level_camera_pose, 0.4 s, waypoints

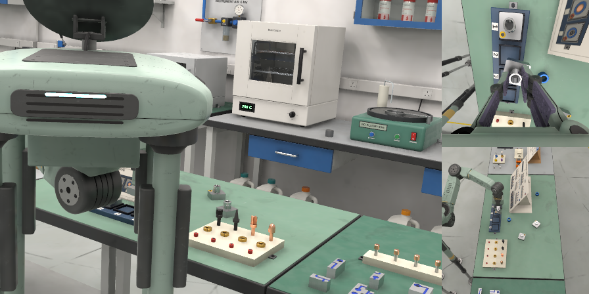R -207 471 1596, -3 100 -6, 47 7 88, 22. Base. Camera 584, 1 22 98, 100 -7 0
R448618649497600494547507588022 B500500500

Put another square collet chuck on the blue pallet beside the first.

R441625647498600493531508595014
